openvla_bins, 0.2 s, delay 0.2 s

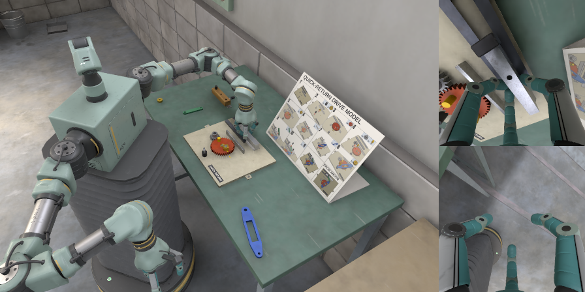R -151 374 939, 25 84 49, -83 44 -34, 75, tips 0 -46 147, 39 23 146, -39 22 146. L 118 -53 1523, 5 71 70, 88 -37 31, 18, tips 0 23 146, 8 -10 142, -9 -10 142. Base. Camera 1057, -1 -72 -70

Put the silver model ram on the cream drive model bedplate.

128 128 128 128 128 128 135 128 128 128 128 128 128 128 128 128 128 128 128 128 128 128 48 128 131 128 130 127 128 126 126 128 128 128 128
